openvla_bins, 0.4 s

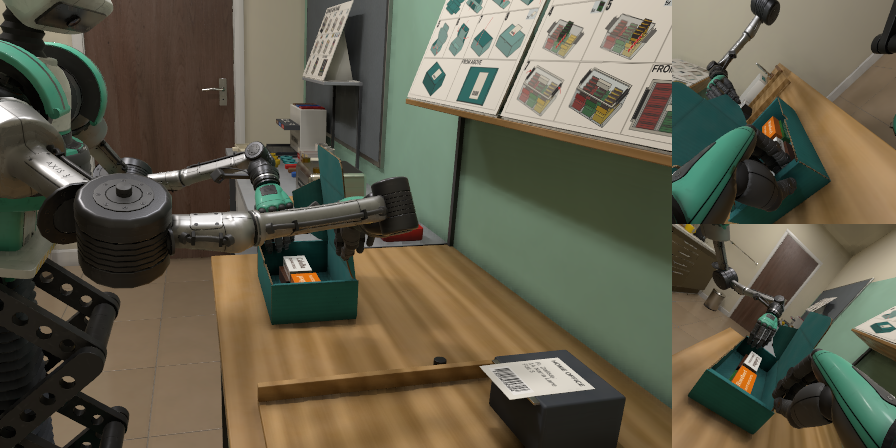R 15 44 945, -14 71 69, -19 -70 69, 0, tips 15 42 124, 22 51 125, 4 48 124, -12 51 122, -28 53 110. L -135 48 1225, 16 98 8, -20 -4 98, 4, tips 15 -35 124, 22 -54 125, 3 -55 125, -13 -55 122, -27 -51 109. Base. Camera 459, 3 -96 -28

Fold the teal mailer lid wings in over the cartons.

106 127 136 128 130 128 0 128 128 128 128 128 128 128 128 128 128 128 128 128 128 128 128 128 128 128 128 128 0 128 128 128 128 128 128 128 128 128 128 128 128 128 128 128 128 128 128
